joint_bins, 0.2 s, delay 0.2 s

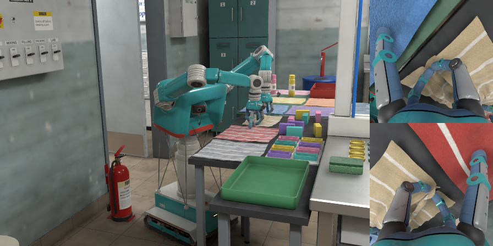R joints 127 38 -105 73 -55 79 32, 559 -88 11, -1 0 -100, -94 -35 1, 3, tips 0 -10 118, 85 0 117, 0 6 115, -85 0 117. L joints 138 46 -115 96 -51 68 79, 489 113 11, 0 0 -100, 94 34 0, 0, tips 0 9 117, 85 0 117, 0 -3 113, -88 0 116. Torso joints 189. Base. Camera 1690 -1742 509, -68 69 -24, 72 69 -3

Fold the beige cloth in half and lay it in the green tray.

128 128 128 128 128 128 128 7 128 129 129 129 128 127 128 127 129 127 128 127 128 128 128 128 128 128 128 7 128 128 128 130 128 126 128 128 129 129 128 128 128 128 128 128
